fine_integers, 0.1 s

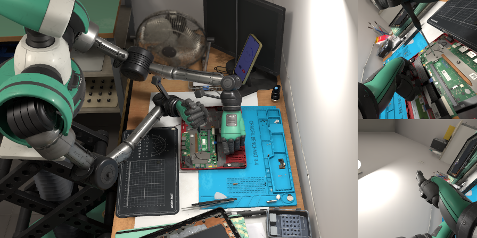R 514 -30 229, 92 -12 37, -18 -98 12, 0, tips 54 100 77, 23 46 56, 5 45 53, -12 42 46, -29 41 43. L 555 -10 10, 0 1 -100, 6 100 1, 1, tips 18 -35 106, 18 -59 108, 7 -43 74, -10 -40 65, -21 -39 59. Base. Camera 439 -1183 1246, -2 73 -68, 100 -3 -6
51355,-2976,22930,16535,-11,24160,0,5374,9972,7749,2342,4647,5636,544,4466,5281,-1233,4198,4632,-2880,4055,4347,55528,-1029,985,-936,-31359,-175,63,1785,-3545,10610,1836,-5868,10766,652,-4350,7422,-972,-3980,6549,-2125,-3904,5915,0,0,0

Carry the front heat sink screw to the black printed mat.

51405,-2723,22678,16733,444,24562,0,5461,9962,7734,2279,4825,5533,535,4694,5172,-1253,4348,4540,-2909,4166,4354,55451,-897,350,-902,-31319,-311,270,1785,-3538,10612,1636,-6269,11167,646,-4387,7479,-974,-3978,6557,-2072,-3835,5862,-17,-4,0
